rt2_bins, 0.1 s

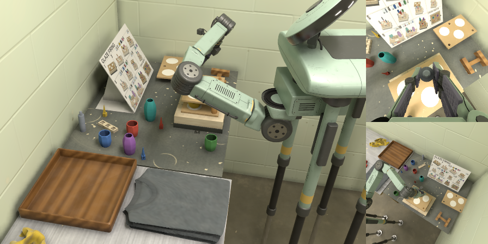R 457 -482 253, 36 -35 -86, -71 -71 0, 26. Base. Camera 686 1216 1158, -8 -80 -59, -100 8 3

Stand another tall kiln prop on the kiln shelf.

0 109 121 128 128 128 128 216 128 128 128
